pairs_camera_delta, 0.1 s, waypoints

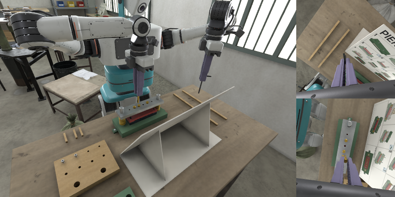R -42 -29 647, -5 82 57, 59 48 -65, 11. L 244 -93 670, -4 82 57, -14 56 -82, 4. Base. Camera 539, 4 -82 -58

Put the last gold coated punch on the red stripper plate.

R: position x=+16 y=-6 z=+18 rotation rx=+0.6 ry=+0.4 rz=-0.4 grip=-11 | L: position x=+0 y=+0 z=+0 rotation rx=+0.0 ry=+0.0 rz=+0.0 grip=-4 | base forward=+0 left=+0 turn_left=+0.0
